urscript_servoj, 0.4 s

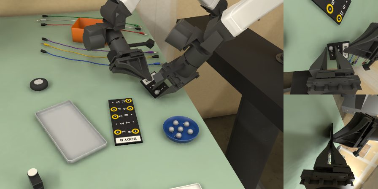R joints 12 53 74 50 30 -6, 448 -67 34, -16 85 -49, -25 45 86, 5. L joints 40 28 109 14 79 -111, 441 -9 24, 25 -45 -86, 38 -77 51, 26. Camera 776 644 563, -32 -73 -60, -93 38 3
servoj([0.2119, 0.9304, 1.2840, 0.8740, 0.5179, -0.1039]) # right
rq_move(237) # right
servoj([0.6992, 0.4926, 1.9009, 0.2391, 1.3848, -1.9336]) # left
rq_move(167) # left

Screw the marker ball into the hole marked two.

rq_move(255) # right
servoj([0.7035, 0.5340, 1.7706, 0.3214, 1.3875, -1.3530]) # left
